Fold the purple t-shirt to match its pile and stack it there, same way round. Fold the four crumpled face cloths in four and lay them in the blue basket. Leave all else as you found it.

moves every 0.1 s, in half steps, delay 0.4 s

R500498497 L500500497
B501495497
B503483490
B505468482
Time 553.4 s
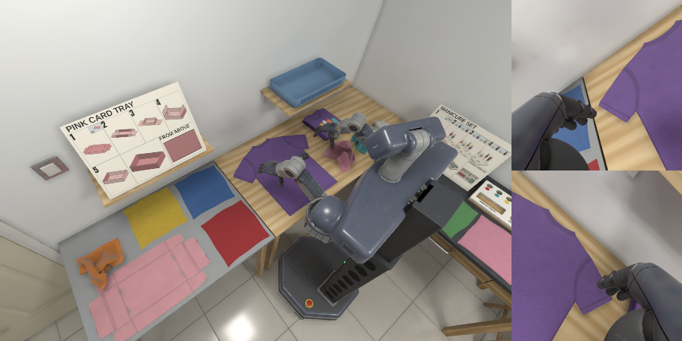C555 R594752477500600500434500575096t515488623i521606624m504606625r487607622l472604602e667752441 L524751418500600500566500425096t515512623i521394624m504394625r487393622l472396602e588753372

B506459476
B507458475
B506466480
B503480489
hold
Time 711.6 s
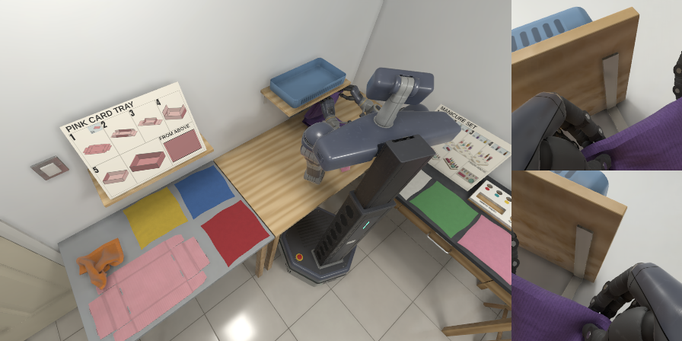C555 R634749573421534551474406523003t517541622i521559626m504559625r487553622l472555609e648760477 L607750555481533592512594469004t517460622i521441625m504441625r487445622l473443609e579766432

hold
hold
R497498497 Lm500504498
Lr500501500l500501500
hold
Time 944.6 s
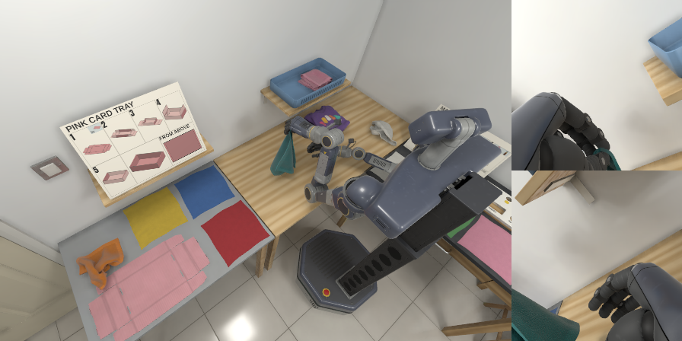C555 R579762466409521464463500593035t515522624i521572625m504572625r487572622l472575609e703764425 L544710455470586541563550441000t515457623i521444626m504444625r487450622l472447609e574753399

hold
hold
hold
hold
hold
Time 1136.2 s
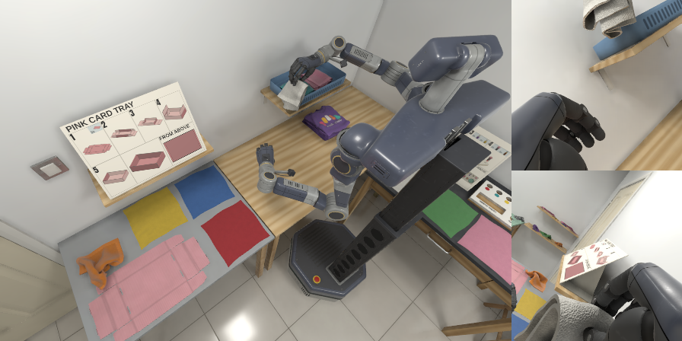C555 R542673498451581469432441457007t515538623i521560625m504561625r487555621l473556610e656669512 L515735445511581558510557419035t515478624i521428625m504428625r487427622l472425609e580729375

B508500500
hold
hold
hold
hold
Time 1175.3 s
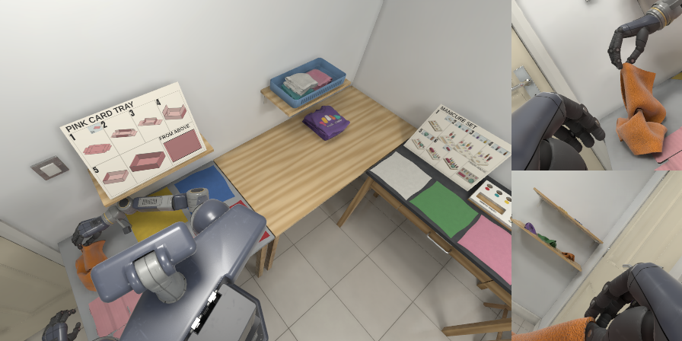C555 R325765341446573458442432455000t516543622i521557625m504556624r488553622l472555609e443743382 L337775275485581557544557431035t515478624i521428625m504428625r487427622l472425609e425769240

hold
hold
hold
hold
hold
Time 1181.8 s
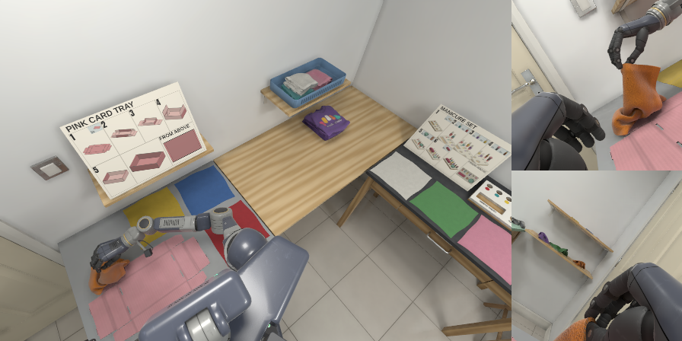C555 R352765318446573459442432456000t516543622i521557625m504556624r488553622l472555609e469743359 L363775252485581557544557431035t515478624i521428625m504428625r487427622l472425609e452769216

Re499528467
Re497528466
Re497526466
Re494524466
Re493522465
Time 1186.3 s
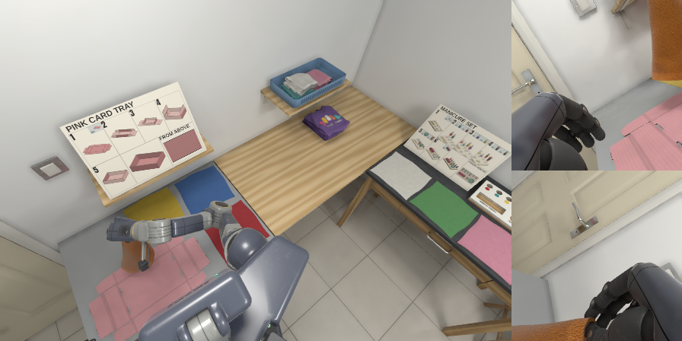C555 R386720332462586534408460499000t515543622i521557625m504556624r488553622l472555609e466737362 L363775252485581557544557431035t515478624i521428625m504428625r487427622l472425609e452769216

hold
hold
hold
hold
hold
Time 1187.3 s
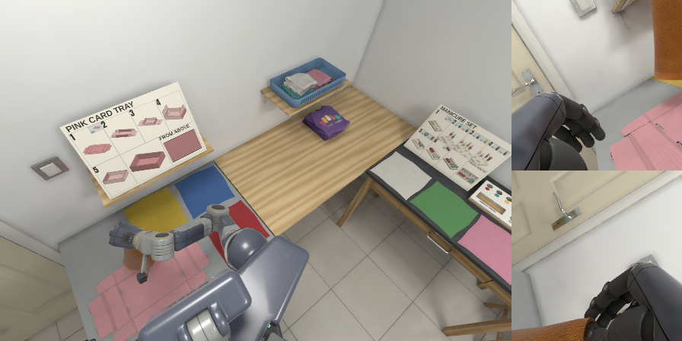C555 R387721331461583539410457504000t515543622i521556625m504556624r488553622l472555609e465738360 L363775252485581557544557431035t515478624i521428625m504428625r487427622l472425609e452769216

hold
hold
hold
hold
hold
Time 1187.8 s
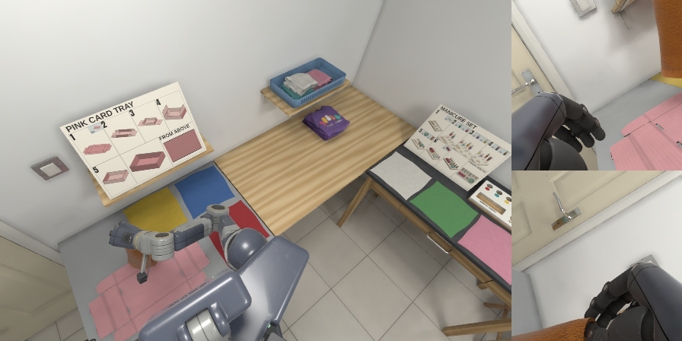C555 R387721331461583539410457504000t515543622i521556625m504556624r488553622l472555609e465738360 L363775252485581557544557431035t515478624i521428625m504428625r487427622l472425609e452769216

hold
hold
hold
hold
hold
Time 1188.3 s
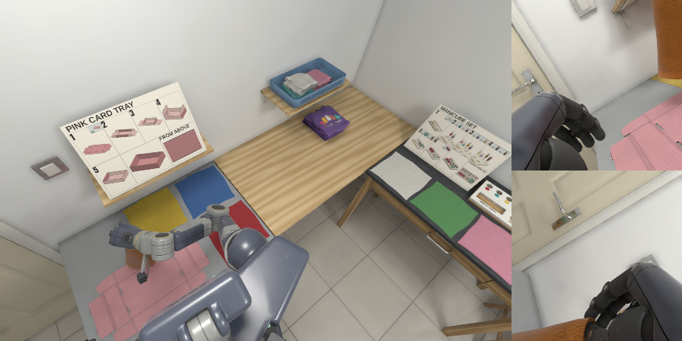C555 R387721331461583539410457504000t515543622i521556625m504556624r488553622l472555609e465738360 L363775252485581557544557431035t515478624i521428625m504428625r487427622l472425609e452769216

hold
hold
hold
hold
hold
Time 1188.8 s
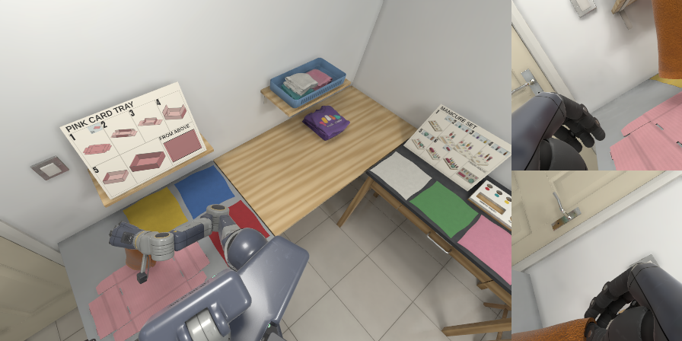C555 R387721331461583539410457504000t515543622i521556625m504556624r488553622l472555609e465738360 L363775252485581557544557431035t515478624i521428625m504428625r487427622l472425609e452769216

hold
hold
hold
hold
hold
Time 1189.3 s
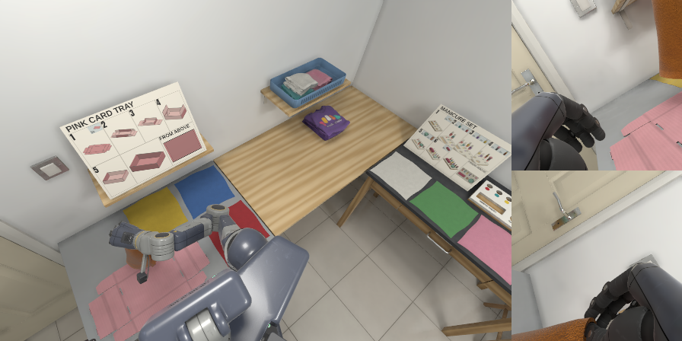C555 R387721331461583539410457504000t515543622i521556625m504556624r488553622l472555609e465738360 L363775252485581557544557431035t515478624i521428625m504428625r487427622l472425609e452769216

hold
hold
hold
hold
hold
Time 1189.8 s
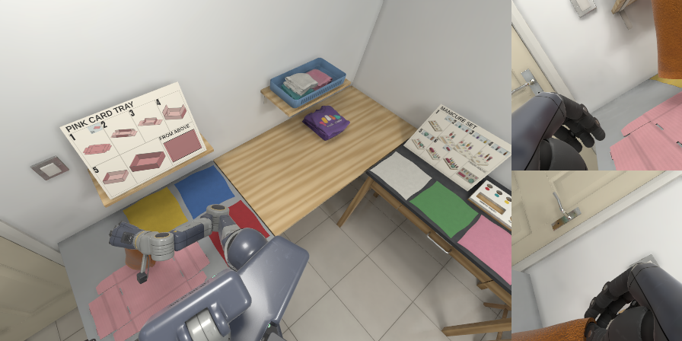C555 R387721331461583539410457504000t515543622i521556625m504556624r488553622l472555609e465738360 L363775252485581557544557431035t515478624i521428625m504428625r487427622l472425609e452769216

hold
hold
hold
hold
hold
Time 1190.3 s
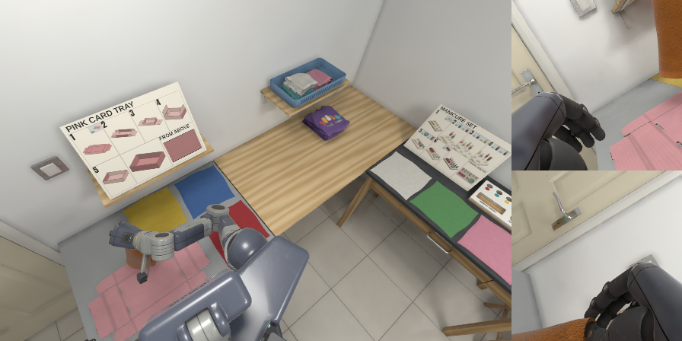C555 R387721331461583539410457504000t515543622i521556625m504556624r488553622l472555609e465738360 L363775252485581557544557431035t515478624i521428625m504428625r487427622l472425609e452769216

hold
hold
hold
hold
hold
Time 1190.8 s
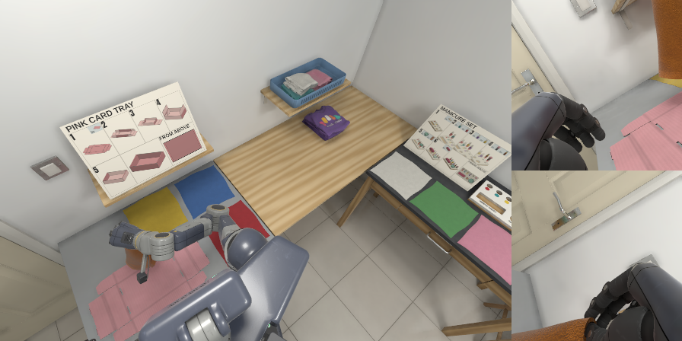C555 R387721331461583539410457504000t515543622i521556625m504556624r488553622l472555609e465738360 L363775252485581557544557431035t515478624i521428625m504428625r487427622l472425609e452769216

hold
hold
hold
hold
hold
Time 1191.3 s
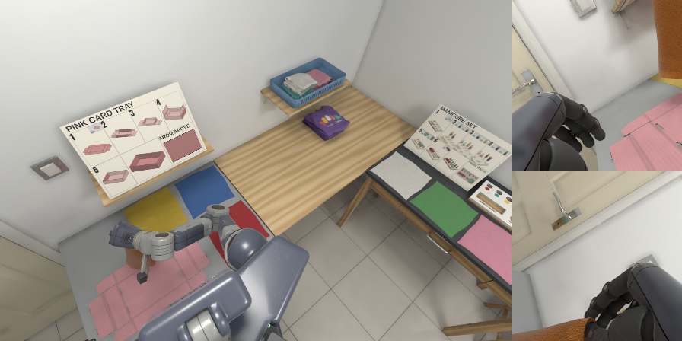C555 R387721331461583539410457504000t515543622i521556625m504556624r488553622l472555609e465738360 L363775252485581557544557431035t515478624i521428625m504428625r487427622l472425609e452769216

hold
hold
B499498499
B495491497
B490481493
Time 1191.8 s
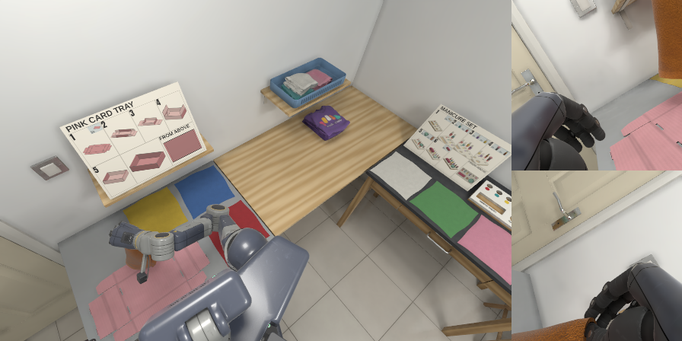C555 R387721331461583539410457504000t515543622i521556625m504556624r488553622l472555609e465738360 L363775252485581557544557431035t515478624i521428625m504428625r487427622l472425609e452769216

B486472489
B481463485
B477456483
B474450481
B471446479
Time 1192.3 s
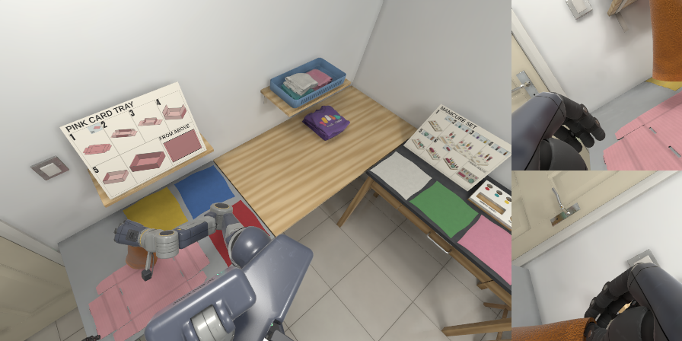C555 R397721339462583540410457506000t515543622i521556625m504556624r488553622l472555609e474738365 L372775260486581558542557430035t515478624i521428625m504428625r487427622l472425609e458769221

B469443477
B469442476
B469442477
B470444478
B472447479
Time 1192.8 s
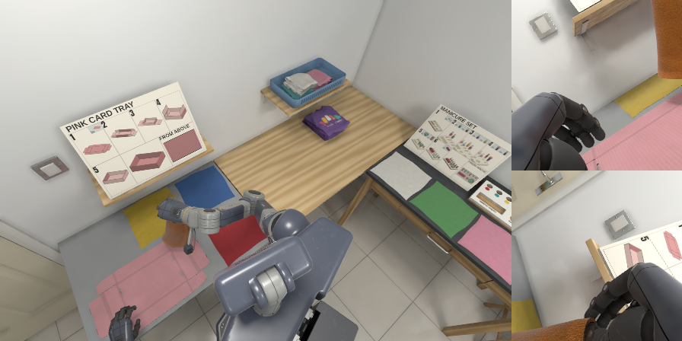C555 R433721362466583543411457513000t515543622i521556625m504556624r488553622l472555609e509738381 L402775286491581558536557427035t515478624i521428625m504428625r487427622l472425609e483769239

B475452481
B479459484
B483467487
B487475490
B492484494
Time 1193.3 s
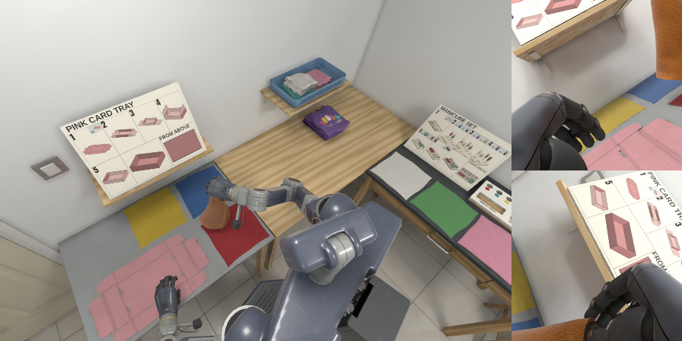C555 R468721382469583545412456519000t515543622i521556625m504556624r488553622l472555609e549738396 L431775308495581559531557424035t515478624i521428625m504428625r487427622l472425609e511769257

B497493497
B500495498
B501489497
B501479494
B501469492
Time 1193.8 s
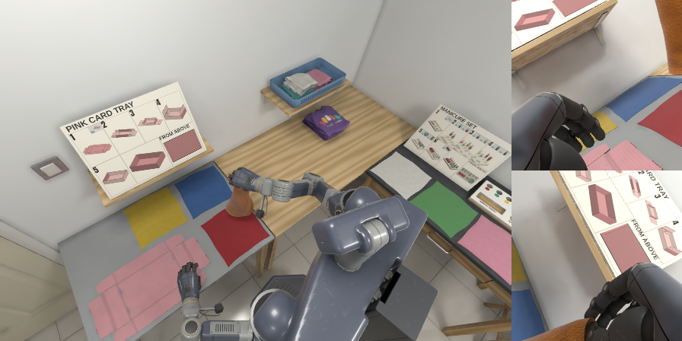C555 R484721390470583546413456522000t515543622i521556625m504556624r488553622l472555609e565738401 L444775317497581559528557423035t515478624i521428625m504428625r487427622l472425609e523769264

B501460489
B502453487
B502447486
B502442485
B502438483
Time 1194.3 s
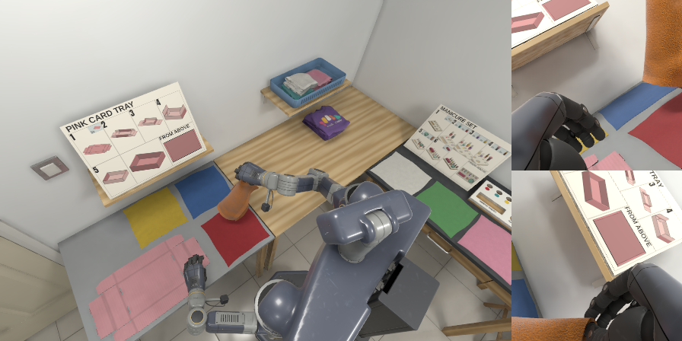C555 R494721401472583547413457525000t515543622i521556625m504556624r488553622l472555609e577738411 L453775329499581559526557422035t515478624i521428625m504428625r487427622l472425609e531769274

B503435481
Rt502511496 B503433481
B502431481
B502431481
Rr500499500 B502433482
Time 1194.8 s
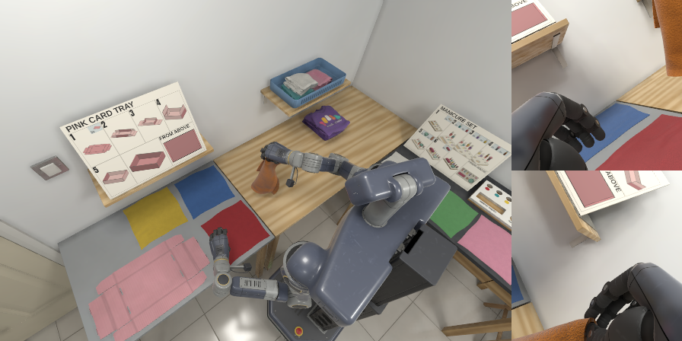C555 R526721433475583549415457531000t515543622i521556625m504556624r488553622l472555609e605738434 L480775364503581559521557421035t515478624i521428625m504428625r487427622l472425609e551769301

B502436482
B502439483
B502444485
B502450487
B502457488
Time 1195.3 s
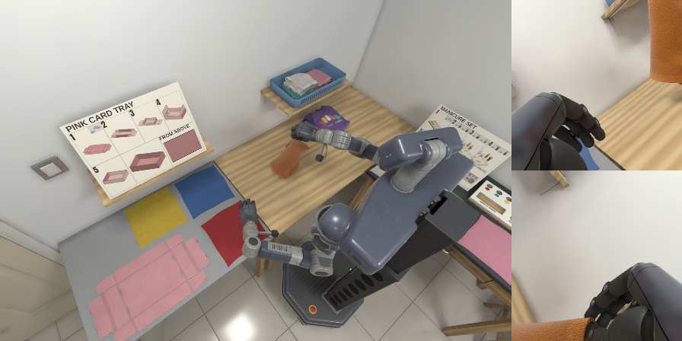C555 R557721460478583550417456536000t515543623i521556625m504556624r488553622l472555609e640738458 L507775394506581559516557420035t515478624i521428625m504428625r487427622l472425609e576769329

B502464490
B501473492
B501481495
B500490497
hold
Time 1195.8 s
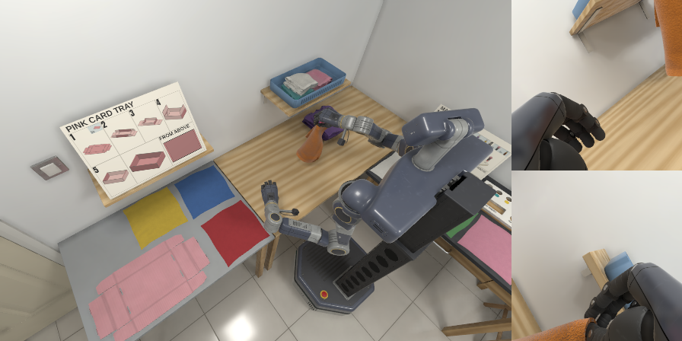C555 R583721480480584551419456540000t515543623i521556625m504556624r488552622l472555609e666738474 L530775417509581558511557419035t515478624i521428625m504428625r487427622l472425609e596769348

hold
hold
hold
hold
hold
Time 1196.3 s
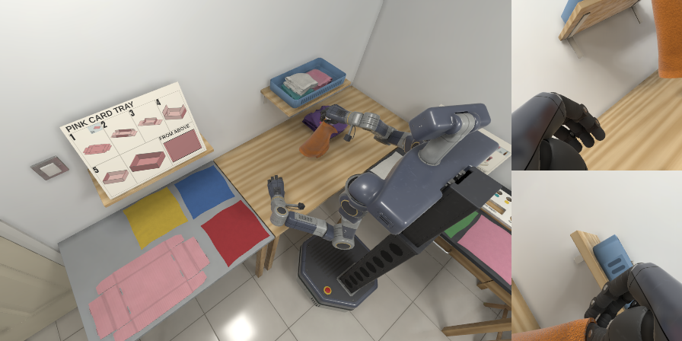C555 R588721483481583552420457541000t515543623i521556625m504556624r488552622l472555609e671738477 L534775421510581558511557419035t515478624i521428625m504428625r487427622l472425609e600769352

hold
hold
hold
hold
hold
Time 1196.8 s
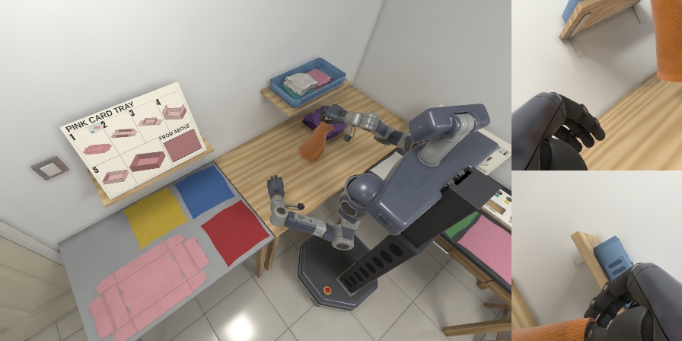C555 R588721483481583552420457541000t515543623i521556625m504556624r488552622l472555609e671738477 L534775421510581558511557419035t515478624i521428625m504428625r487427622l472425609e600769352

hold
hold
hold
hold
hold
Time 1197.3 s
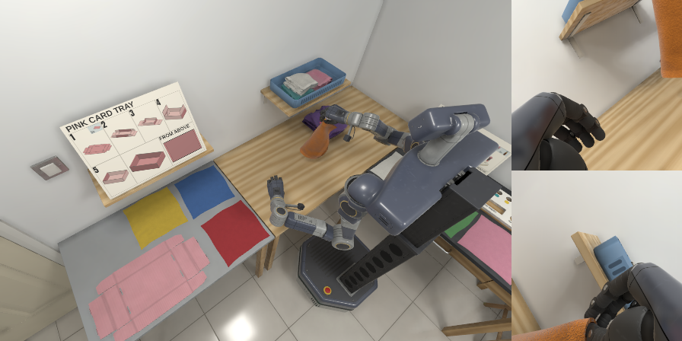C555 R588721483481583552420457541000t515543623i521556625m504556624r488552622l472555609e671738477 L534775421510581558511557419035t515478624i521428625m504428625r487427622l472425609e600769352

hold
hold
hold
hold
hold
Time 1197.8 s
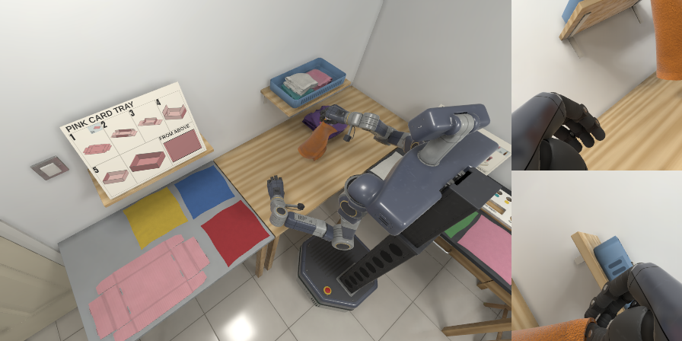C555 R588721483481583552420457541000t515543623i521556625m504556624r488552622l472555609e671738477 L534775421510581558511557419035t515478624i521428625m504428625r487427622l472425609e600769352

hold
hold
hold
hold
hold
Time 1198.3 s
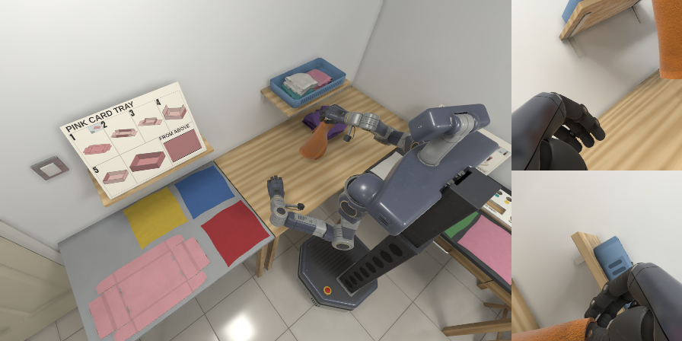C555 R588721483481583552420457541000t515543623i521556625m504556624r488552622l472555609e671738477 L534775421510581558511557419035t515478624i521428625m504428625r487427622l472425609e600769352

hold
hold
hold
hold
hold
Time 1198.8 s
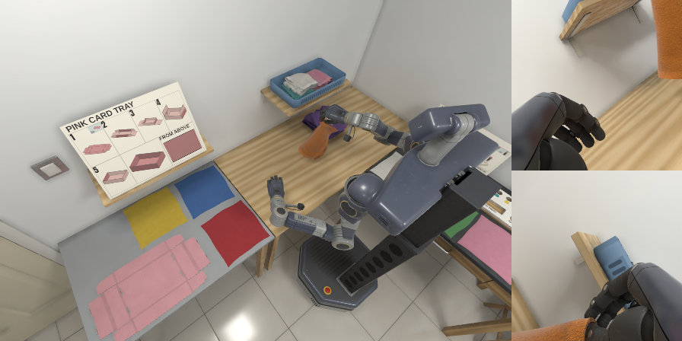C555 R588721483481583552420457541000t515543623i521556625m504556624r488552622l472555609e671738477 L534775421510581558511557419035t515478624i521428625m504428625r487427622l472425609e600769352

hold
hold
hold
hold
hold
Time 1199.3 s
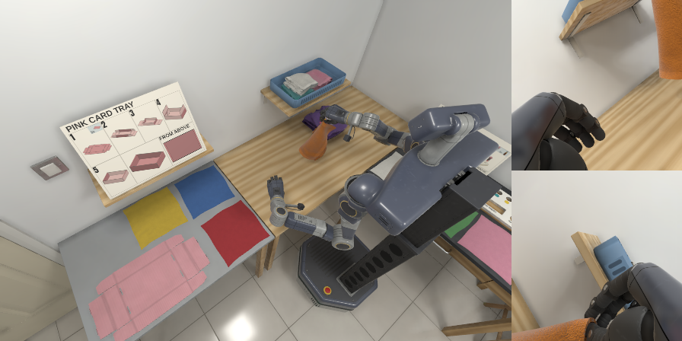C555 R588721483481583552420457541000t515543623i521556625m504556624r488552622l472555609e671738477 L534775421510581558511557419035t515478624i521428625m504428625r487427622l472425609e600769352

hold
hold
hold
hold
hold
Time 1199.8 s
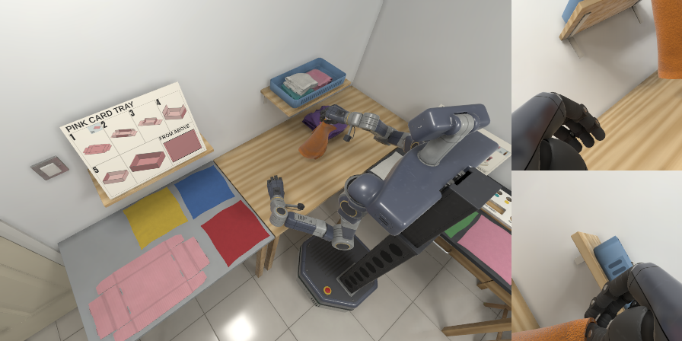C555 R588721483481583552420457541000t515543623i521556625m504556624r488552622l472555609e671738477 L534775421510581558511557419035t515478624i521428625m504428625r487427622l472425609e600769352

hold
hold
hold
hold
hold
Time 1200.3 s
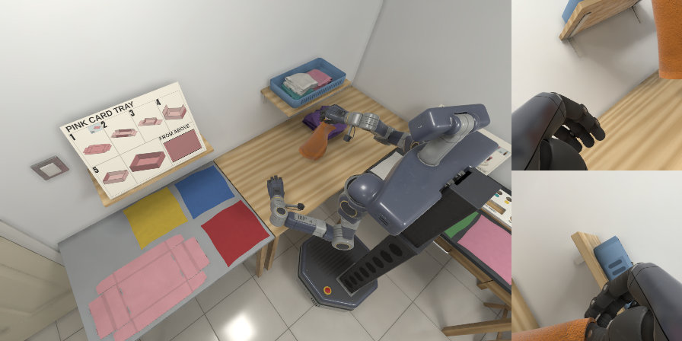C555 R588721483481583552420457541000t515543623i521556625m504556624r488552622l472555609e671738477 L534775421510581558511557419035t515478624i521428625m504428625r487427622l472425609e600769352

hold
hold
hold
hold
hold
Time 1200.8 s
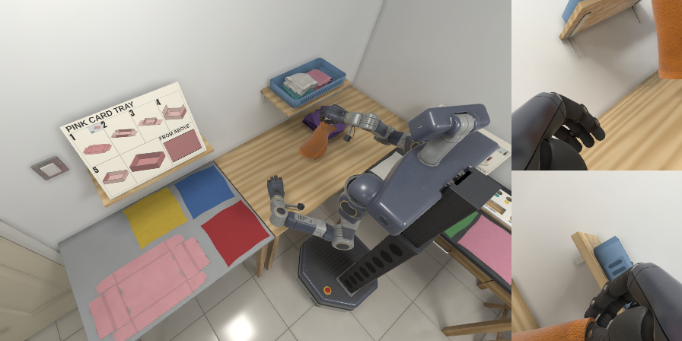C555 R588721483481583552420457541000t515543623i521556625m504556624r488552622l472555609e671738477 L534775421510581558511557419035t515478624i521428625m504428625r487427622l472425609e600769352

hold
hold
hold
hold
hold
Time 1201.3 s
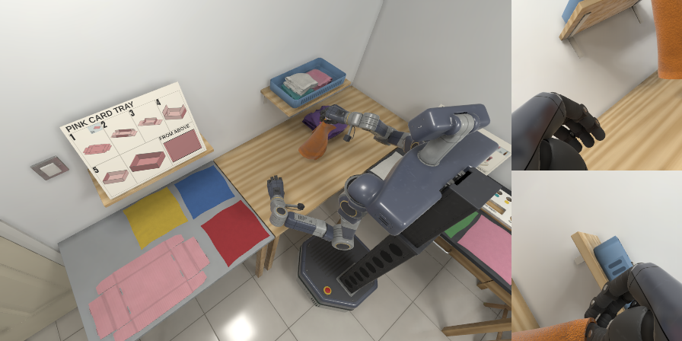C555 R588721483481583552420457541000t515543623i521556625m504556624r488552622l472555609e671738477 L534775421510581558511557419035t515478624i521428625m504428625r487427622l472425609e600769352

hold
hold
hold
hold
hold
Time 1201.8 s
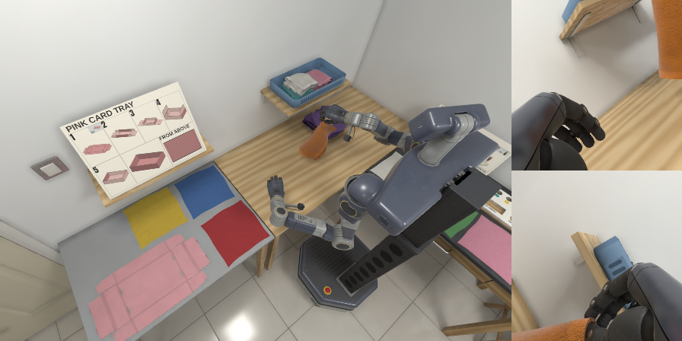C555 R588721483481583552420457541000t515543623i521556625m504556624r488552622l472555609e671738477 L534775421510581558511557419035t515478624i521428625m504428625r487427622l472425609e600769352

hold
R503498497500494500500 L504496504500498494500
R503498497501490501500 L508492511500498492500
R503498497501486501500 L511490514500498489500
R503500497501484499500 L513488516500496486500
R503498497501484499500 L514486517500496483500
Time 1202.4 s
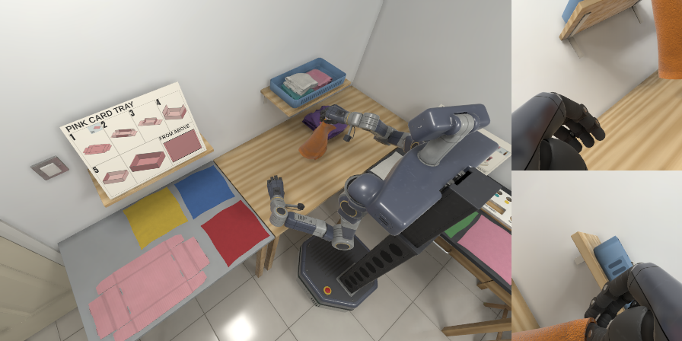C555 R588721483480583551419457539000t515543623i521556625m504556624r488552622l472555609e672739477 L534775421511580558512557419035t515478624i521428625m504428625r487427622l472425609e600769352

R503498497501482501500 L514486520500496483500
R503498497501480501500 L516486521500496483500
R503498497501480501500 L517486523500496480500
R503496497501478501500 L517486523499496479500
R501498499501476501500 L516484524500496480500
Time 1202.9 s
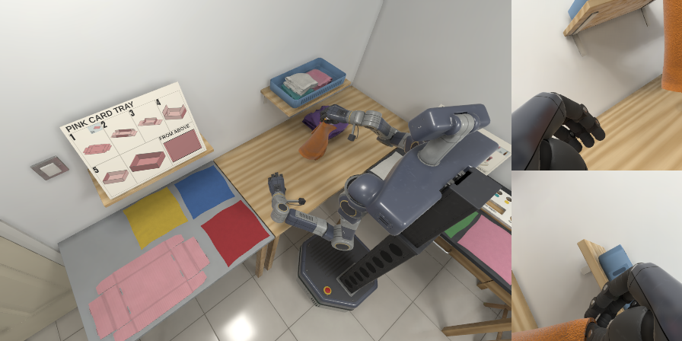C555 R588721483473583549414456526000t515543623i521557625m504556624r488552622l472555609e678741475 L538772426520579558522554419035t515478624i521428625m504428625r487427622l472425609e599769351

R501498499503476500500 L517484525501494479500
R503498497503476500500 L520484525500494477500
R503498497501476501500e530496499 L520484525500494477500
R503498497501476501500 L518484527500494477500t500499500m500501500r500501500l500501500
R503498497503474500500 L518484527499496476500
